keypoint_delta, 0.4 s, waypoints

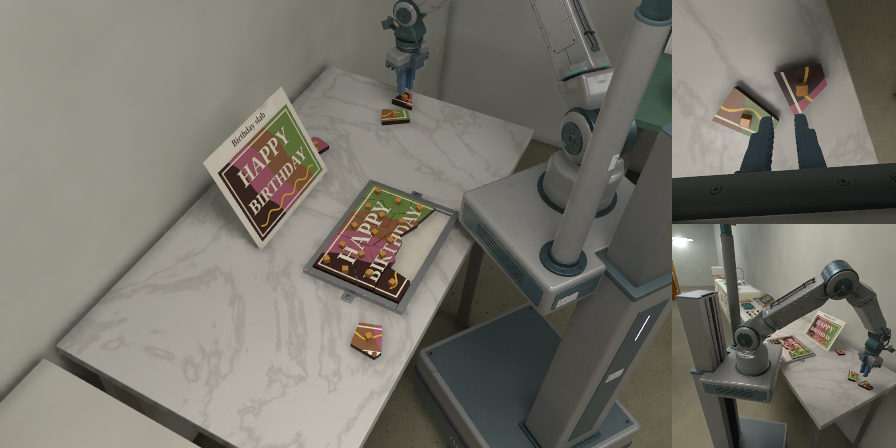R 178 1049 1475, 0 100 0, 77 0 64, 19. Base. Camera 1124, 0 73 68, 100 0 0

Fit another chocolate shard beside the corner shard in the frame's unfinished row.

R505510529498501503500501500
